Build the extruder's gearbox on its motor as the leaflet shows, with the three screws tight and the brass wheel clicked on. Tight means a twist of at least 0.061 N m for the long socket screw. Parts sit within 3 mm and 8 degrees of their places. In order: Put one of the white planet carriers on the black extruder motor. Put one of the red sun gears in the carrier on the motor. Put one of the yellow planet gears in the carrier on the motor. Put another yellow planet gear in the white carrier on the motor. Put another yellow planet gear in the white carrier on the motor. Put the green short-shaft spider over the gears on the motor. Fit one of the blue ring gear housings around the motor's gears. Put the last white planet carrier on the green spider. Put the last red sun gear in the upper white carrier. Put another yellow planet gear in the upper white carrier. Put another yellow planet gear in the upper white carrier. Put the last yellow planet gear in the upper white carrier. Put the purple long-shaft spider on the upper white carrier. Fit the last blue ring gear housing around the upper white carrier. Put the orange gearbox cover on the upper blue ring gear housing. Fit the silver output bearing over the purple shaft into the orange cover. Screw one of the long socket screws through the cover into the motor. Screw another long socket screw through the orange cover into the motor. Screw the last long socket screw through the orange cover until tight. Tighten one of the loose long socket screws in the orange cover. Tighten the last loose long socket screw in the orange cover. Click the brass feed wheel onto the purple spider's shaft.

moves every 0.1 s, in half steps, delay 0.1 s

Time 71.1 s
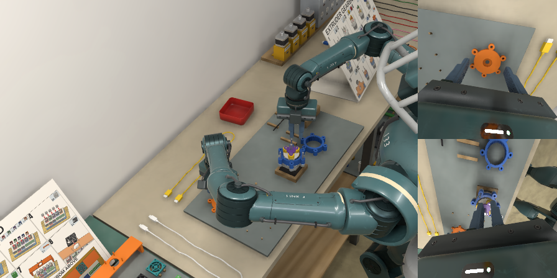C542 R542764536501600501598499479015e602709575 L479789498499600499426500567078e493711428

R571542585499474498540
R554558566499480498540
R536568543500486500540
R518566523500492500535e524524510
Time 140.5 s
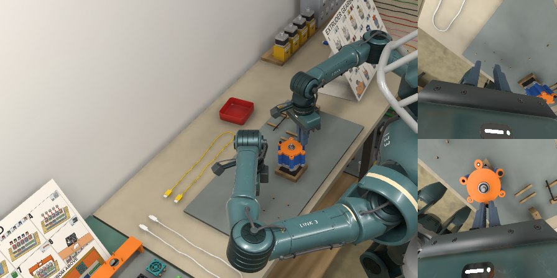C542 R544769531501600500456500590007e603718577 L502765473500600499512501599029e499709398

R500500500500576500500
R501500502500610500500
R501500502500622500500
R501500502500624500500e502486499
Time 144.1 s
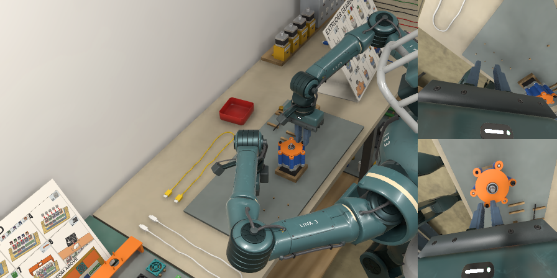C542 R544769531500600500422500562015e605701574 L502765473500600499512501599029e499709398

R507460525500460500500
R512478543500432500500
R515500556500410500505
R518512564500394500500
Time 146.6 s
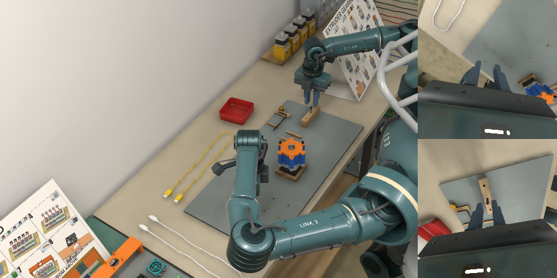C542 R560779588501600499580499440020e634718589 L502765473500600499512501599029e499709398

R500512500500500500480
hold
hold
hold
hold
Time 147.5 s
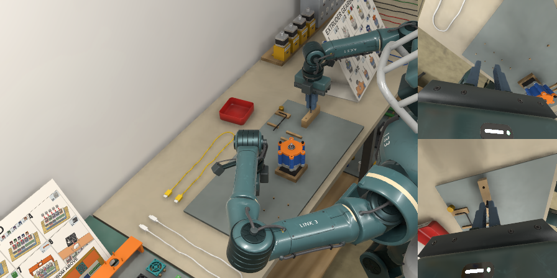C542 R560782588501600499580499440007e634720589 L502765473500600499512501599029e499709398

R500470500
R498444501500498500500
R499420498500496500500
R496410491500490500500
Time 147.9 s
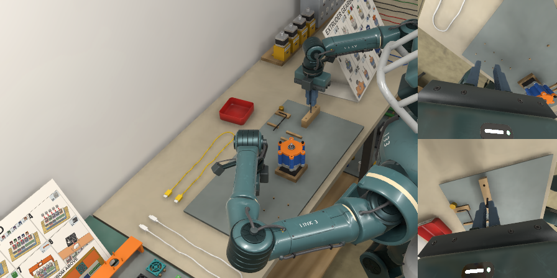C542 R560776588501600499580499440007e634718589 L502765473500600499512501599029e499709398

R489412468502468499500e485454491
R479424441502442499500
R469448417500418500500
R464470405499402498500
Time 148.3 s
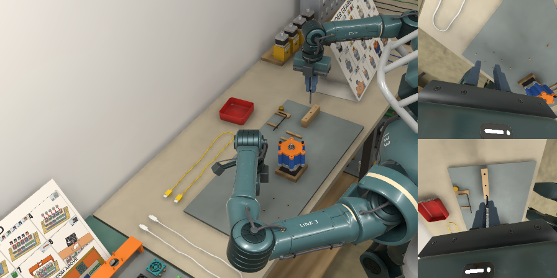C542 R557758582501600500591499460007e632709587 L502765473500600499512501599029e499709398

R462484395499392498500
R459484387500386500500
R459484387498384501500
R460484385498382501500e426490464
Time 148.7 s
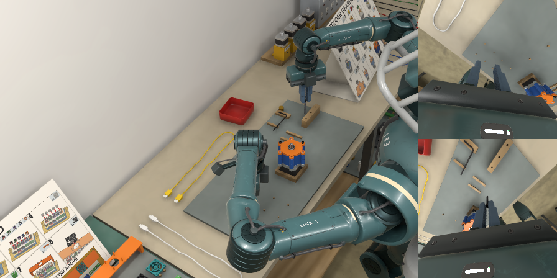C542 R549753560501600500594499533007e619707583 L502765473500600499512501599029e499709398

R460484386500384500500e426488458
R458482385500384500500e422490450
R458482385500384500500
R460488391500388500500
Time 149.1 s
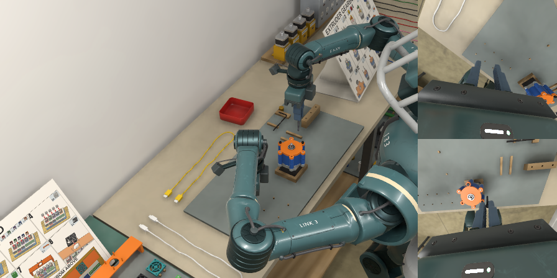C542 R541750536501600500537499593007e603705575 L502765473500600499512501599029e499709398

R472506419500414500500
R483524451498448501500
R493522479498476501500
hold
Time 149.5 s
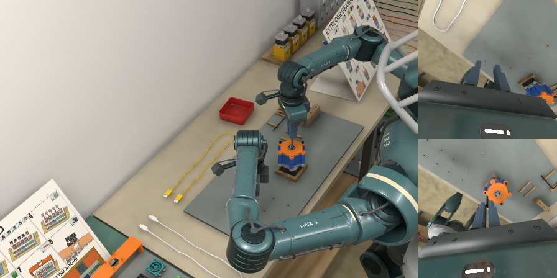C542 R534750519501600501476500597007e592707565 L502765473500600499512501599029e499709398

hold
R500500500
R498502501500496500500
R498510501501476497500
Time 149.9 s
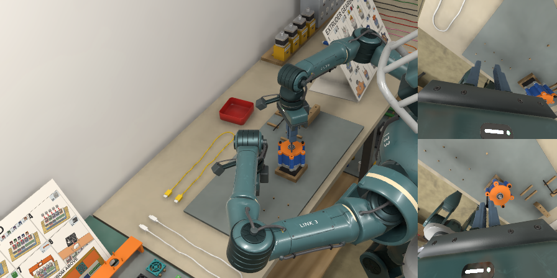C542 R534751518501600500472500596007e591708565 L502765473500600499512501599029e499709398

R500518500501458497500
R500524500501466497500
R501524502
R500530500
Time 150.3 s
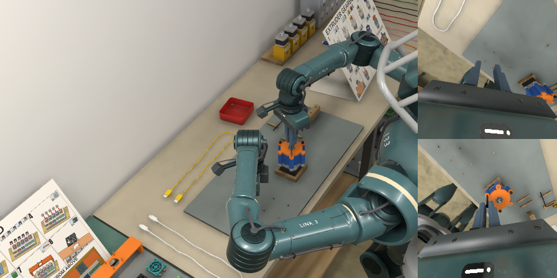C542 R534755518502600501452500588007e590710565 L502765473500600499512501599029e499709398

R500536500
R500544500
R500546500
R502540499
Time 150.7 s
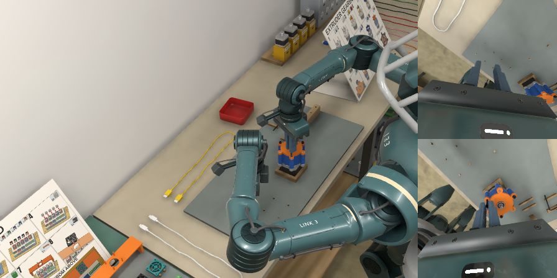C542 R534763518502600501452500588007e590714565 L502765473500600499512501599029e499709398

R500530500
R500516500
R500506500
hold
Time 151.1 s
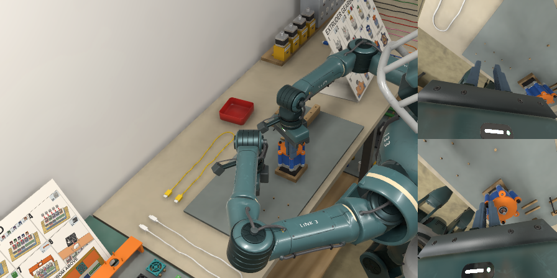C542 R534768518502600501453500588007e590717566 L502765473500600499512501599029e499709398

hold
R498502501500548500500
R498502501500598500500
R498502501500624500500e503488501
R498502501501626502500
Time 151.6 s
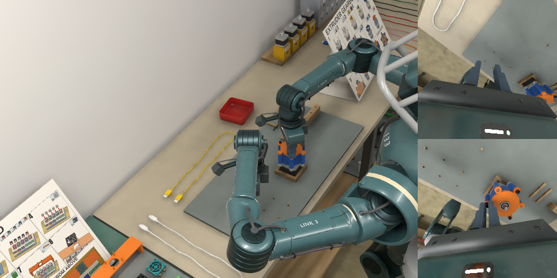C542 R534768518503600500494500600007e590717566 L502765473500600499512501599029e499709398

R498502501501626502500
R498502501500626500500
R498502501500626500500
R498502501500626500500
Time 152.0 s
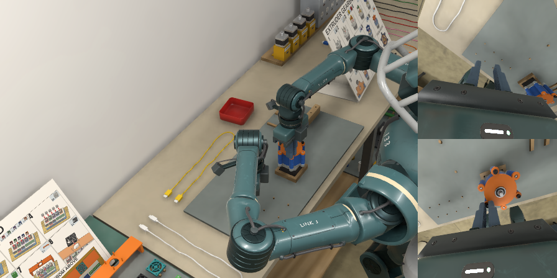C542 R534768518502600499575499566007e591714566 L503765473500600499512501599029e499709398

R500502500501624502500
R500502500501626502500
R498502501500626500500
R498502501500624500500e504482500
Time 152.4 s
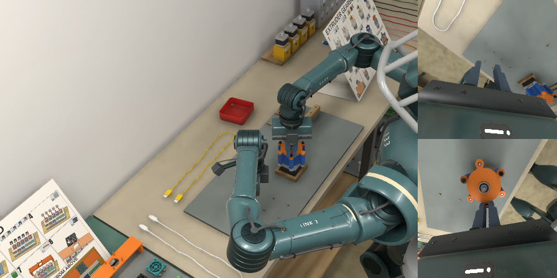C542 R534768518501600498598499483007e591713567 L502765473500600499512501599029e499709398

R498502501500624500500
R498502501501624502500
R498502501501626502500
R498502501500626500500
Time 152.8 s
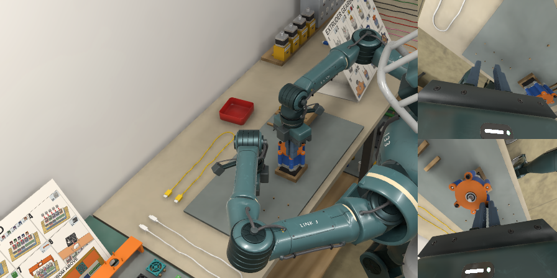C542 R534768518499600499549499413007e592709567 L503765473500600499512501599029e499709398

R498502501500626500500
R498502501502626499500
R498502501502626499500
R499502503502626499500e498478490
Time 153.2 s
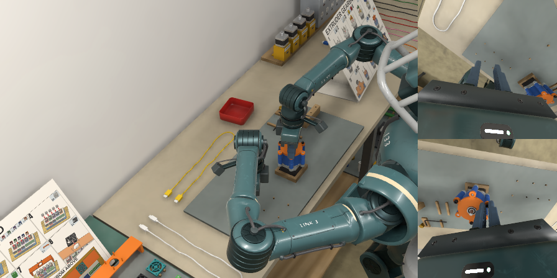C542 R534768518499600500462500408007e592707566 L502765473500600499512501599029e499709398

R499502503501626502500
R499502503503626501500
R499502503502626499500
R499502503500624500500
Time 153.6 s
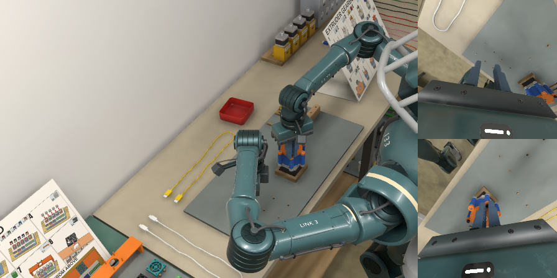C542 R534768518500600501404500473007e592702564 L502765473500600499512501599029e499709398

R499502503500624500500
R499502503502618499510e498474486
R499502503502576499507
R500502500500530500500
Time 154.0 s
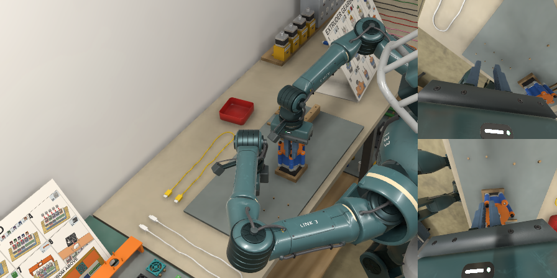C542 R534769518501600502416500554014e592698562 L502765473500600499512501599029e499709398

hold
R500498500500492500500
R500498500500450500500
R500500500498404501500
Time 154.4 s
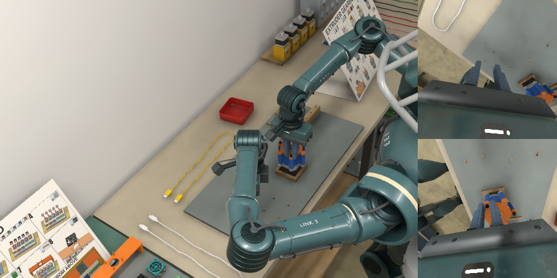C542 R534768518501600502416500554014e592697561 L502765473500600499512501599029e499709398

R500502500497380499500
R500502500499376498500
R500500500500374500500
R500500500498374501500
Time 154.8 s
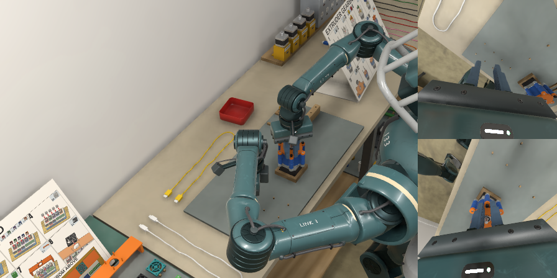C542 R534769518501600501404501473014e592702563 L502765473500600499512501599029e499709398

R502500499497376499500
R500500500499376498500
R500500500500376500500
R500502500500376500500
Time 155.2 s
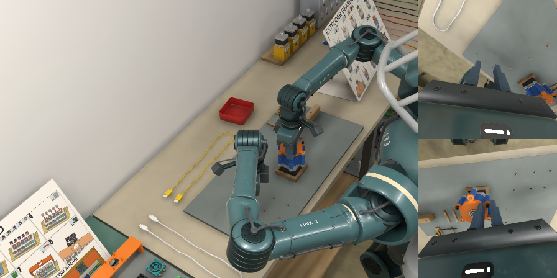C542 R534769518501600500462500408014e592706565 L502765473500600499512501599029e499709398

R501500502500376500500
R501500502500376500500
R501500502500374500500
R500502500500374500500e501506502
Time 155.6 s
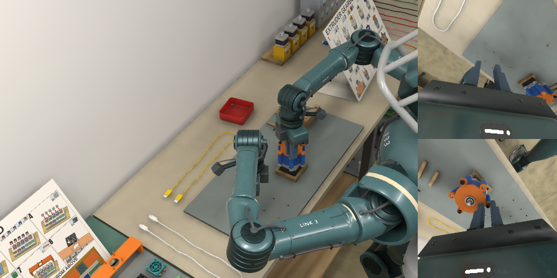C542 R535769518501600500548500412014e591710566 L502765473500600499512501599029e499709398

R498500501500376500500
R498500501499376498500
R500500500499374498500
R499500498500374500500
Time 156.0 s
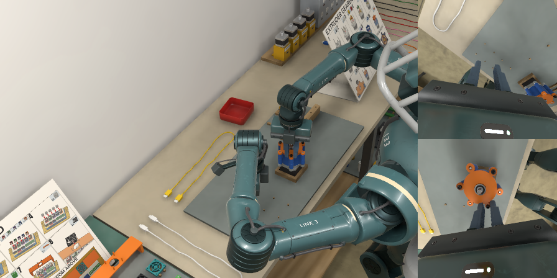C542 R534769518501600500598499482014e591712566 L502765473500600499512501599029e499709398

R499500498498374501500
R498500501500376500500
R498500501500376500500
R500500500500376500500
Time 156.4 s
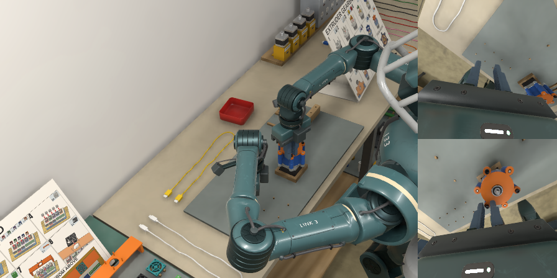C542 R534769518501600500575499566014e591714566 L502765473500600499512501599029e499709398

R499500498499374498500
R500500500500376500500
R499500498500376500500
R502500499500384500500
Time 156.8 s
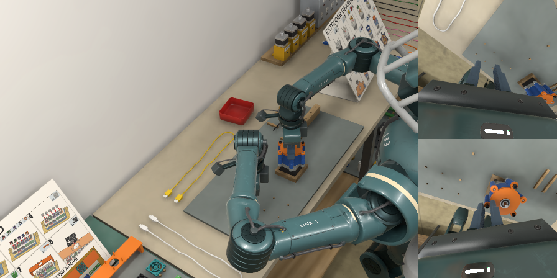C542 R534769518501600500495500600014e591716566 L502765473500600499512501599029e499709398

R499500498500426500500
R500500500500470500500
hold
hold
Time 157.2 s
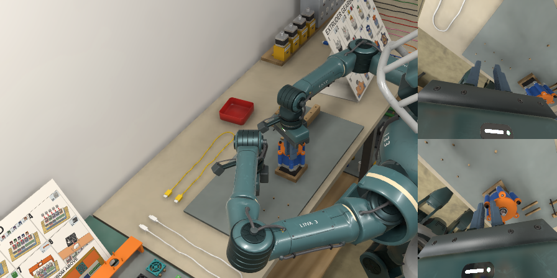C542 R534769518501600500452500588014e591718566 L502765473500600499512501599029e499709398

R500500500500502500486
hold
hold
hold
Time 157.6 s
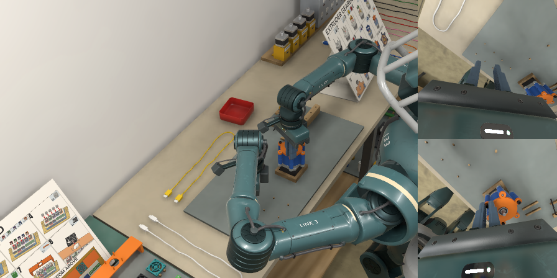C542 R534769518501600500452501588007e591718566 L502765473500600499512501599029e499709398

R499500503500508500500
R499500503502550499500
R499500503502594499500e503490501
R501500502500620500500
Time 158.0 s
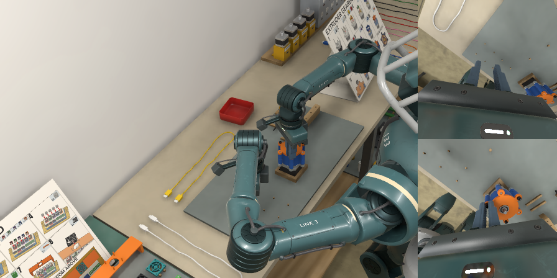C542 R534769518501600500474500597007e590717566 L502765473500600499512501599029e499709398

R501500502501624502500
R501500502502626499500
R501500502502624499500
R501500502500624500500
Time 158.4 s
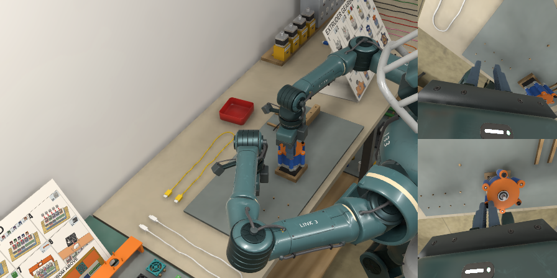C542 R534769518501600500559499581007e591716566 L502765473500600499512501599029e499709398

R502500499501624502500e505484502
R502500499500626500500
R502500499500626500500
R502500499500624500500
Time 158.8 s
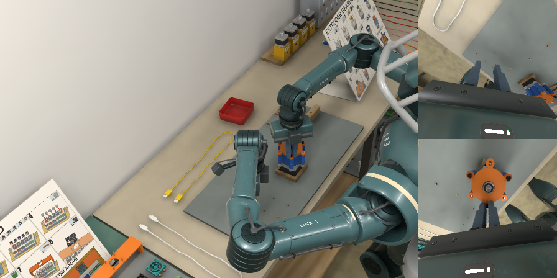C542 R534769518501600500600499504007e591713566 L502765473500600499512501599029e499709398

R500500500500624500500
R499500498500624500500
R499500498502624499500
R499500498502624499500
